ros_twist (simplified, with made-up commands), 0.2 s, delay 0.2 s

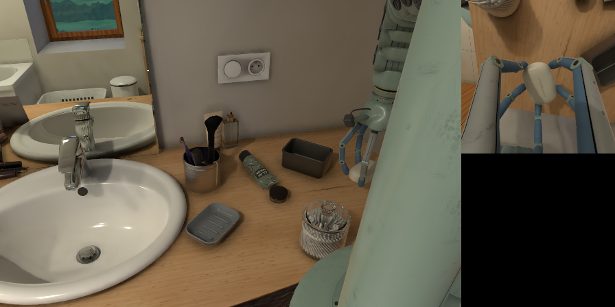R 486 -244 954, 1 0 -100, 73 -68 0, 77, tips 0 -43 195, 40 -13 195, 25 35 195, -29 39 195, -29 -9 194. Camera -141 237 1488, 81 -18 -56, -22 -98 0

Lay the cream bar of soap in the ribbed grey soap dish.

twist: {linear: {x: -0.008, y: 0.166, z: 0.123}, angular: {x: 0.00, y: 0.03, z: 0.10}}
gripper: {position: 0.062}
thumb: {thumb_x: 0.000, thumb_y: 0.000, thumb_z: 0.000}
index: {index_x: 0.000, index_y: 0.000, index_z: 0.000}
middle: {middle_x: 0.000, middle_y: 0.000, middle_z: 0.000}
ring: {ring_x: 0.000, ring_y: 0.000, ring_z: 0.000}
little: {little_x: 0.000, little_y: 0.000, little_z: 0.000}
